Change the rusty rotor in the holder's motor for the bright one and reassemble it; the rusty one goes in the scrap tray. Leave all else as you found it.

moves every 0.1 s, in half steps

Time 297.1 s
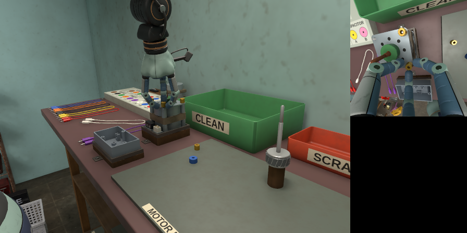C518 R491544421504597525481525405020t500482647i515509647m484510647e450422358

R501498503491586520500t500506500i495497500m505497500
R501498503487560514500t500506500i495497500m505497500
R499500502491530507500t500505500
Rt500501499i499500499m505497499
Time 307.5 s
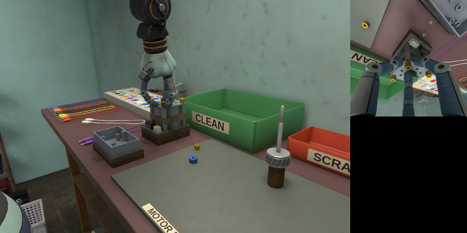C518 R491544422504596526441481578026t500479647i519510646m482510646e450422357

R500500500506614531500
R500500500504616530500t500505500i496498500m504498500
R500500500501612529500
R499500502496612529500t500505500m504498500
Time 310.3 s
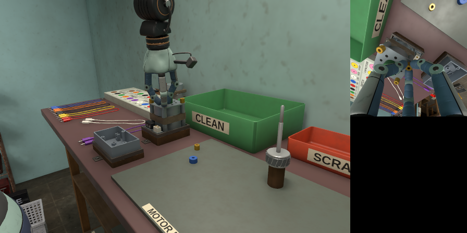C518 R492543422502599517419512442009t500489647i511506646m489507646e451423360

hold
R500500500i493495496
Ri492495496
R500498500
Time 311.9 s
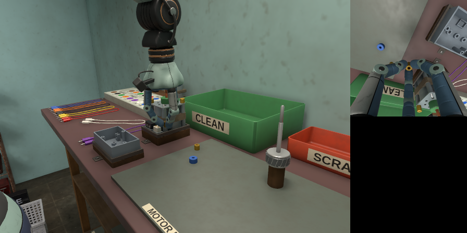C518 R494551396501600505460496592008t500489647i511506646m489507646e453422355

R505536448494610504500
R504544451492604503500
R501558468495568502500
R502566486497532501500
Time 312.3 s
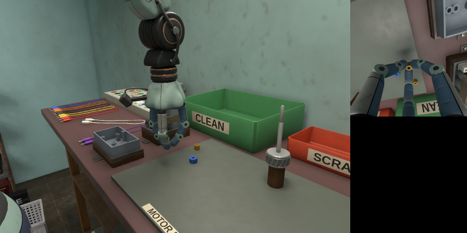C518 R495562388500600501520499598008t500489647i511506646m489506646e459425356

R500554496498512499500t500509496i490495495m509494495
R500534500t500507497i492496496m507495496
R500516500t500502499i497498499m503498499
Rt500499500i501500500m499500500
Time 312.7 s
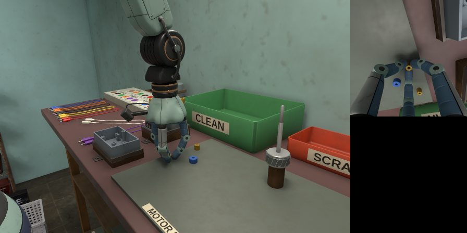C518 R495569387500600500524500597010t500488647i511506646m489507647e463430360

Rt500497500i503501500m497501500
Rt500495500i504503500m496502500
Rt500491499i508505500m493504500
Ri505503500m495503500
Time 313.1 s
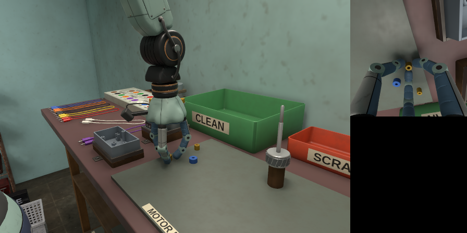C518 R495569387500600500523500597022t500481647i517509646m484509646e463430360

Rt500496499m497502500
hold
hold
R500484500
R498466504500504500500
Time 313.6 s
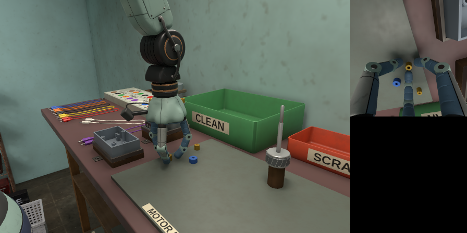C518 R495568387500600500523500597026t500479646i518510646m482510646e463429359

R493444516501522498500
R486430531500544496500
R480432550500570491500
R474442565502590490500
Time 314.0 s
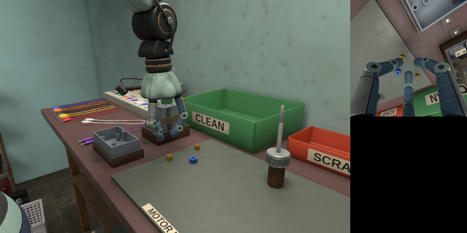C518 R492554394504600500553498585026t500479646i518510646m482510646e453423356

R471448570505600489500
R471450570506600487500
R472448573508602486500
R473450571513602486500
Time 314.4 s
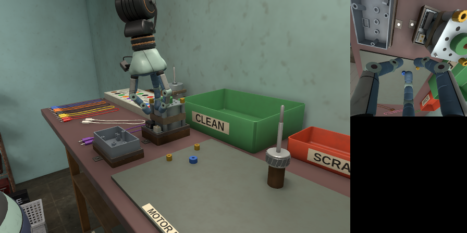C518 R486543409512599498596489526026t500479646i518510646m482510646e445420358

R471450570515602487500
R471448572517602486500
R471450572517600486500
R473454571519598486500
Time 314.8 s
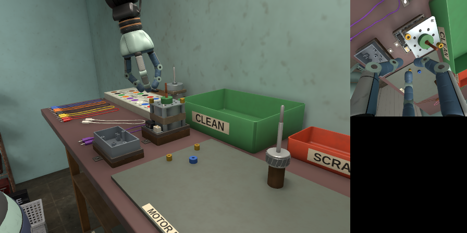C518 R480531425520598497586481453026t500479646i518510646m482510646e440420362

R478468567522594485500
R487494555519580486500
R501532533512550492500
R513560510505518498500
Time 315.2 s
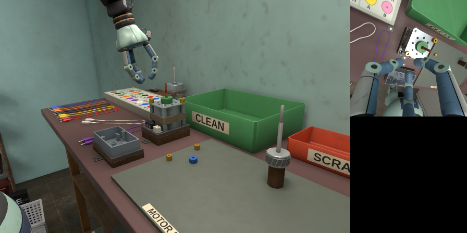C518 R477530436526596495545483412026t500479646i518510646m482510646e439424369

R516560498503504499500
R512540497
R505522498
hold
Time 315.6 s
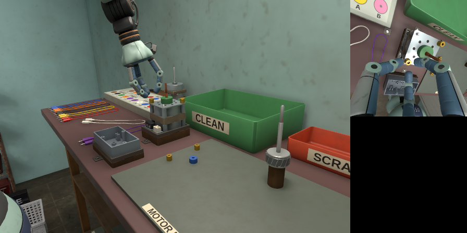C518 R480540436527596496543484411026t500479646i518510646m482510646e441427373

hold
hold
R503510499504514500500
R503520497509530500500t500504500i496498500m504498500
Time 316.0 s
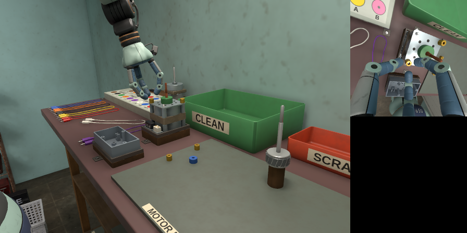C518 R480541436526596496537486408026t500479646i518510646m482510646e442428373

R503522497510542502500
R504518500513546506500t500504500m504498500
R504510500513544510500t500504500i496498500m504497500
R503502497510540511500t500504500i496498500m504497500
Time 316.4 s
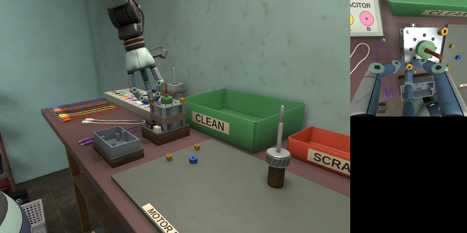C518 R481544436520598497505495400016t500484646i514508646m486508647e444429374

R503500499508524508500t500504500m504497500
R500500500503508503500t500504500i496498500m505498500
R500500500t500504500i500501500m501500500
Rt500502499i496498498m504498498
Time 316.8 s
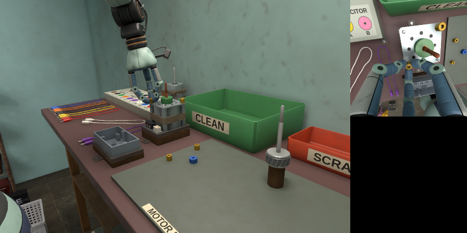C518 R481544436517599497498498400011t500487647i512507647m489507647e445429374

Rt500505497i491495495m508495495
Rt500505496m509494494
hold
R501500498
Rm508496496
Rt500506498
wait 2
R502500501491452500500
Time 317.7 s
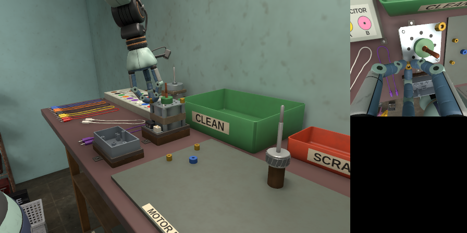C518 R481544435517598497502497400009t500487646i511506646m489505646e445429374

R502500501483402504500
R502500501479384504500t500506497i492494495m509497495
R502500501479386504500t500507496i491493494m511496494
R502500501479382504500t500508496i490492494m513496494
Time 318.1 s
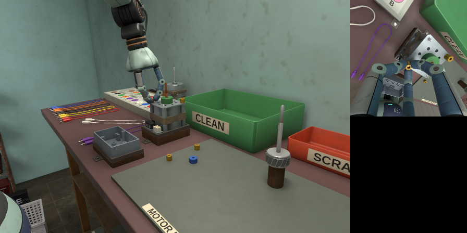C518 R481544436517598497577484438009t500488646i510507646m489505646e445429374

R502500501481384505500m513495493
R502500501481384505500
R501500503479382504500
R501500503479384504500
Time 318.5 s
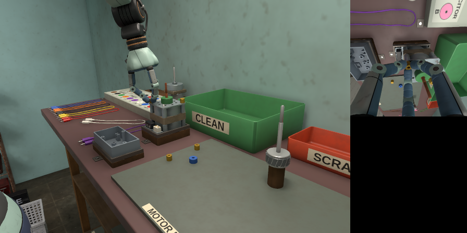C518 R481544436517598497596484521008t500488646i510507646m489505647e445429374

R499500502479384504500
R499500502479384504500i492492494m514496492
R499500502479382504500
R499500502479384504500
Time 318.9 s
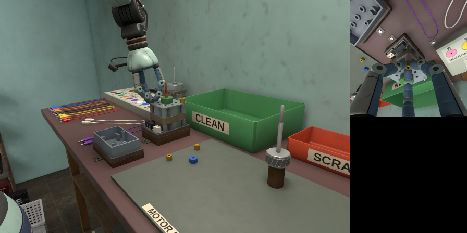C518 R481544436517598497546494589008t500487646i509506645m489505647e445429374

R499500502479384504500
R497500501479382504500
R497500501479386504500i493493496
R498500499479382504500
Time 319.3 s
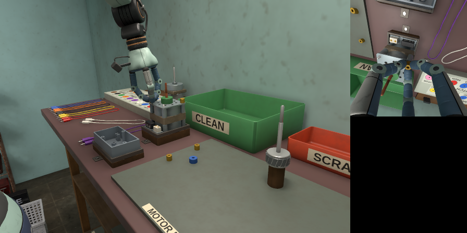C518 R481544436517598497462509592008t500487646i510506645m489505646e445429374

R498500499479382504500
R498500499479384504500
R498500499479386504500t500510495i493493496m513497493
R499500497481384505500
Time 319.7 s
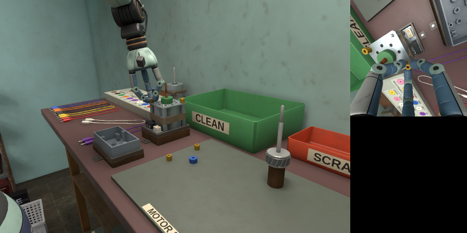C518 R481544436517599497405517527008t500486646i510505645m490505646e445429374

R499498497481384505500
R501498498479384504500
R501500498479382504500
R501500498480386502500
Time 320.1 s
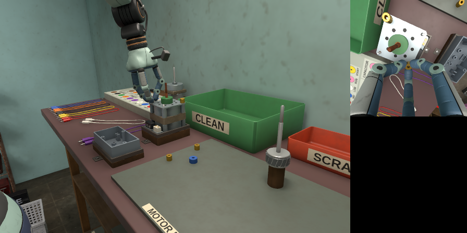C518 R481544436517599497418512444008t500487646i512505646m491505645e445429374

R501498498481390503500t500508496i493495496m508497496
R501498498485412500500t500502499i497498499m503499499
R501500498489450495500t500499500i501500500m499500500
R500500500501518487500t500496500i503501500m498502500
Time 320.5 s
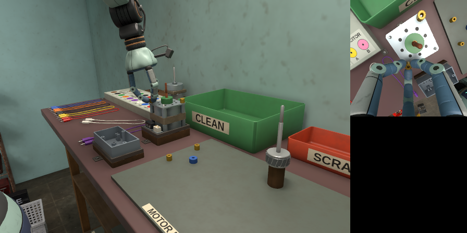C518 R481544435520598496456506410011t500485647i512506646m489505646e444429374

R499500502517580481500t500495500i504502500m496503500
R499500502526608485500t500493500i506504500m494505500
R499500502530616491500t500496500i504504500m493504500
R499500502531614494500m496503501
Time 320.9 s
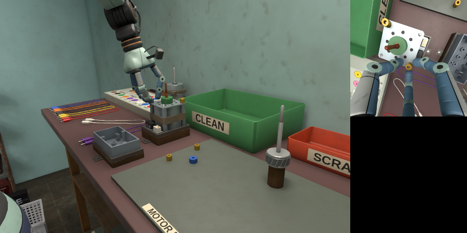C518 R481544436526596496407524471024t500479646i517509646m483510646e443429375

R500500500531616494500m498501501
R500500500531614494500
R500500500531614494500
R500500500531612494500
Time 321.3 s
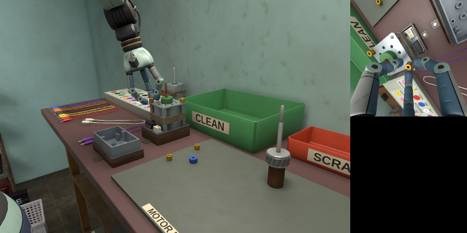C518 R481544436526596496420524555026t500479646i518510646m482511647e443429375

R500500500531614494500
R500500500531614494500
R500500500533616495500
R500500500533612495500
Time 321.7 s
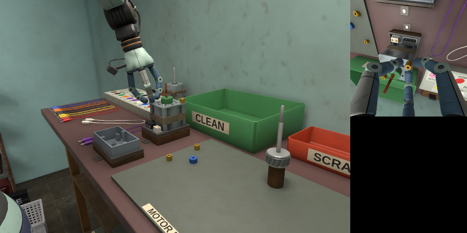C518 R481544436526596496492507599026t500479646i518510646m482510647e443429375

R500500500533614495500
R500500500531614494500
R500500500531614494500
R500500500531616494500
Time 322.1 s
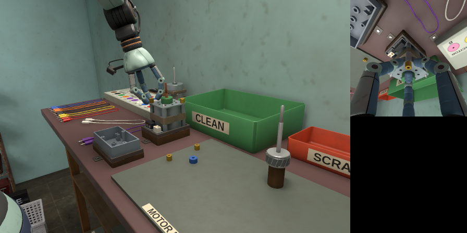C518 R481544436526596496569484571026t500479646i518510646m482510647e443429375

R500500500533614495500
R500500500533614495500
R500500500531612494500
R500500500531614494500
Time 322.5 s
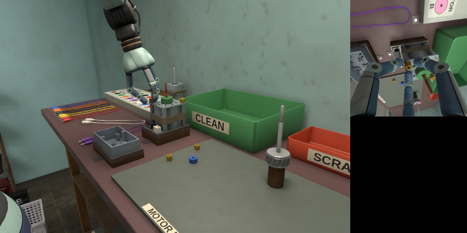C518 R481544436526596496596473491026t500479646i518510646m482510647e443429375

R500500500531614494500
R500500500533616495500
R500500500531612494500t500505500i497498500m505497500
R500500500529614498500
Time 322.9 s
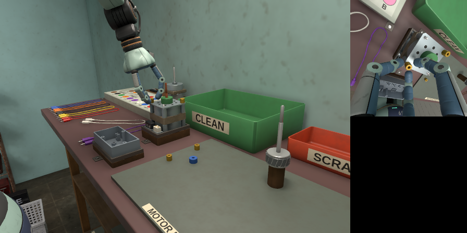C518 R481544436526596495553482417022t500481646i517510646m483509647e443429375

R502500501530608502500i497498500
R503500499523588508500t500505500i496498500m505497499
R503500499515558511500m505497500
R500500500508528508500t500504500i496498500
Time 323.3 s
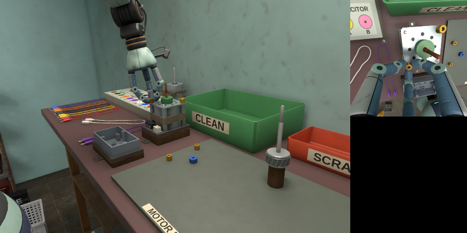C518 R481544436518598497500497400012t500487647i513508646m488507647e445429374

R500500500t500501500i496498500m499500500
Ri499499500m502498499
Rt500505498i495497497m507496496
R500500500498492499500t500508496i492495494m511494494
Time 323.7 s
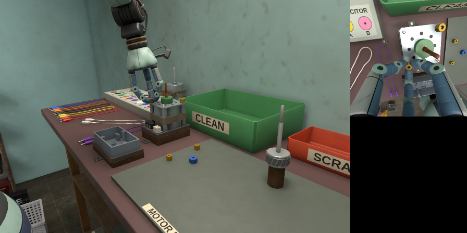C518 R481544436517598497499497400010t500487647i512507646m489507647e445429374

R500500500490452502500i492496495m510494495
R500500500483408504500m509494495
R500500500481388505500i492496496
R500500500481384505500t500507496i491494495m511494494
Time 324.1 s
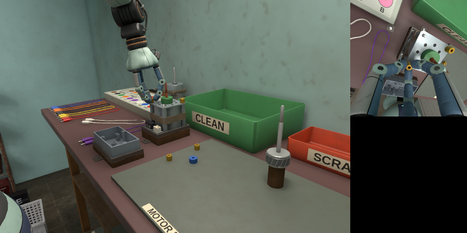C518 R481544436517598497561487422009t500488646i511508646m489506647e445429374

R500500500481382505500t500508496i490493494m513494493
R500500500479384504500i490492494
R500500500479384504500t500508496
R500500500479384504500m514494492
